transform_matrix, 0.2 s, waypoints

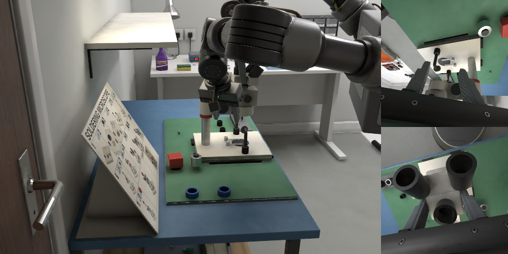R 476 -64 1044, -15 -5 -99, -32 95 0, 56. L 487 124 975, -9 -50 -86, 98 -18 0, 52. Camera 304 1162 1360, 25 -89 -37, -96 -27 -1
right matrix: -0.934 -0.325 -0.148 0.476 -0.321 0.946 -0.048 -0.064 0.155 0.002 -0.988 1.044; gripper: 0.056
left matrix: 0.157 0.983 -0.093 0.487 0.849 -0.183 -0.495 0.124 -0.504 -0.001 -0.864 0.975; gripper: 0.052

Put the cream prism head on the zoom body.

right matrix: -0.931 -0.333 -0.151 0.475 -0.328 0.943 -0.057 -0.063 0.161 -0.004 -0.987 1.041; gripper: 0.044
